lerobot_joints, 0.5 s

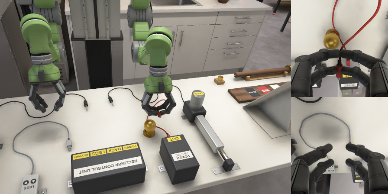R joints -5 -11 32 116 105 165 17, 455 -165 124, 32 3 -95, -5 100 1, 26, tips 18 -21 147, 18 21 146, -18 21 146, -18 -21 146. L joints 0 -4 40 93 113 154 24, 516 203 108, 23 2 -97, 0 100 3, 0, tips 18 8 131, 18 -5 131, -18 -11 129, -18 11 130. Torso joints 748. Base. Camera 1061 25 630, -76 18 -62, 18 98 7
{"right_j1.pos": -5.0, "right_j2.pos": -11.3, "right_j3.pos": 32.3, "right_j4.pos": 115.9, "right_j5.pos": 104.6, "right_j6.pos": 165.0, "right_j7.pos": 16.7, "right_grip.pos": 20, "right_thumb_x.pos": 18.4, "right_thumb_y.pos": -21.2, "right_thumb_z.pos": 146.8, "right_index_x.pos": 18.4, "right_index_y.pos": 20.6, "right_index_z.pos": 146.4, "right_middle_x.pos": -18.4, "right_middle_y.pos": 20.6, "right_middle_z.pos": 146.4, "right_ring_x.pos": -18.4, "right_ring_y.pos": -20.5, "right_ring_z.pos": 146.4, "left_j1.pos": -0.1, "left_j2.pos": -4.2, "left_j3.pos": 39.9, "left_j4.pos": 93.0, "left_j5.pos": 113.1, "left_j6.pos": 154.1, "left_j7.pos": 23.8, "left_grip.pos": 0, "left_thumb_x.pos": 18.4, "left_thumb_y.pos": 7.6, "left_thumb_z.pos": 131.1, "left_index_x.pos": 18.4, "left_index_y.pos": -5.5, "left_index_z.pos": 131.2, "left_middle_x.pos": -18.4, "left_middle_y.pos": -11.0, "left_middle_z.pos": 129.4, "left_ring_x.pos": -18.4, "left_ring_y.pos": 11.0, "left_ring_z.pos": 129.5, "t1.pos": 747.5, "forward.pos": 0.0, "left.pos": 0.0, "turn_left.pos": 0.0}

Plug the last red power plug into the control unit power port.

{"right_j1.pos": -5.0, "right_j2.pos": -11.4, "right_j3.pos": 32.3, "right_j4.pos": 116.0, "right_j5.pos": 104.6, "right_j6.pos": 165.0, "right_j7.pos": 16.7, "right_grip.pos": 21, "right_thumb_x.pos": 18.4, "right_thumb_y.pos": -21.0, "right_thumb_z.pos": 146.4, "right_index_x.pos": 18.4, "right_index_y.pos": 20.9, "right_index_z.pos": 146.5, "right_middle_x.pos": -18.4, "right_middle_y.pos": 20.9, "right_middle_z.pos": 146.4, "right_ring_x.pos": -18.4, "right_ring_y.pos": -20.9, "right_ring_z.pos": 146.5, "left_j1.pos": -12.3, "left_j2.pos": 14.1, "left_j3.pos": 26.1, "left_j4.pos": 75.5, "left_j5.pos": 113.8, "left_j6.pos": 155.1, "left_j7.pos": 42.1, "left_grip.pos": 0, "left_thumb_x.pos": 18.4, "left_thumb_y.pos": -9.3, "left_thumb_z.pos": 117.5, "left_index_x.pos": 18.4, "left_index_y.pos": 19.2, "left_index_z.pos": 109.8, "left_middle_x.pos": -18.4, "left_middle_y.pos": 11.4, "left_middle_z.pos": 113.0, "left_ring_x.pos": -18.4, "left_ring_y.pos": -11.5, "left_ring_z.pos": 113.3, "t1.pos": 747.5, "forward.pos": 0.1, "left.pos": 0.0, "turn_left.pos": 0.0}
